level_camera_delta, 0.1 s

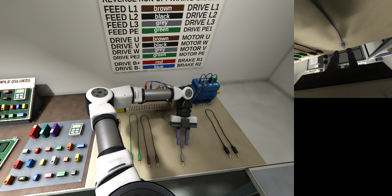R 161 554 291, -3 72 -69, 100 0 -5, 26. Base. Head -6 43. Camera 608, 0 69 73, 100 0 0

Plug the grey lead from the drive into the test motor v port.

R500500500499499500500
